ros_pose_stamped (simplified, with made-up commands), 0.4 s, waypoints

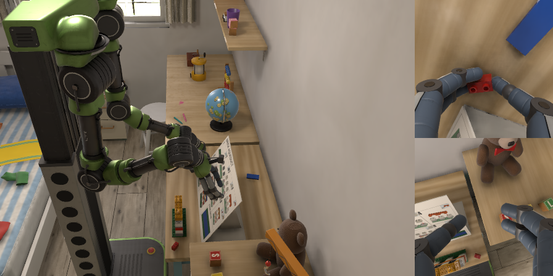R 455 -284 413, 50 -18 -85, -23 -97 7, 45, tips 0 -32 146, 12 30 146, -12 30 147. L 422 275 23, 0 0 -100, 94 34 0, 18, tips 0 17 144, 12 -10 143, -12 -24 147. Base. Camera 320 -1161 1305, 8 79 -61, 100 -9 2
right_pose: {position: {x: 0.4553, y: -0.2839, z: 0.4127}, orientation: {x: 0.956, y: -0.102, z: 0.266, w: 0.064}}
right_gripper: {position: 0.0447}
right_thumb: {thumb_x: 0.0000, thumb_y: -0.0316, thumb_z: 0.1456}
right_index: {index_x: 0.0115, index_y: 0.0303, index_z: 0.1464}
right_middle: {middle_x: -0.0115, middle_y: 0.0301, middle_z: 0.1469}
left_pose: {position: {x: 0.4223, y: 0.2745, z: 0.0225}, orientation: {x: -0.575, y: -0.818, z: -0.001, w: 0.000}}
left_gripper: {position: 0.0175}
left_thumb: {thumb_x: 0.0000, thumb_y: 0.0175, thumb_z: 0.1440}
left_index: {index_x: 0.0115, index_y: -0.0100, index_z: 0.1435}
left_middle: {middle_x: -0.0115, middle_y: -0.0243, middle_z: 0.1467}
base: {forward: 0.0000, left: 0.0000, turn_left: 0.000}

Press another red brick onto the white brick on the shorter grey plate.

right_pose: {position: {x: 0.4555, y: -0.2842, z: 0.4126}, orientation: {x: 0.956, y: -0.102, z: 0.267, w: 0.064}}
right_gripper: {position: 0.0446}
right_thumb: {thumb_x: 0.0000, thumb_y: -0.0314, thumb_z: 0.1458}
right_index: {index_x: 0.0115, index_y: 0.0304, index_z: 0.1470}
right_middle: {middle_x: -0.0115, middle_y: 0.0301, middle_z: 0.1470}
left_pose: {position: {x: 0.4205, y: 0.2546, z: 0.0625}, orientation: {x: -0.525, y: -0.851, z: 0.001, w: 0.003}}
left_gripper: {position: 0.0030}
left_thumb: {thumb_x: 0.0000, thumb_y: 0.0074, thumb_z: 0.1410}
left_index: {index_x: 0.0115, index_y: -0.0099, index_z: 0.1435}
left_middle: {middle_x: -0.0115, middle_y: -0.0063, middle_z: 0.1417}
base: {forward: 0.0007, left: 0.0007, turn_left: 0.000}
